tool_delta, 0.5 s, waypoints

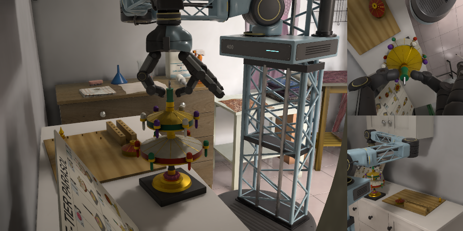R -12 212 851, 0 100 0, 100 0 -10, 25, tips 0 -26 158, 30 124 157, 0 23 160, -30 124 157. Base. Camera 1283, -1 30 95, 100 2 0

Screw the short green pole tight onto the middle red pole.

R502499501500500407500t500500500i500500500m500500499r500499500
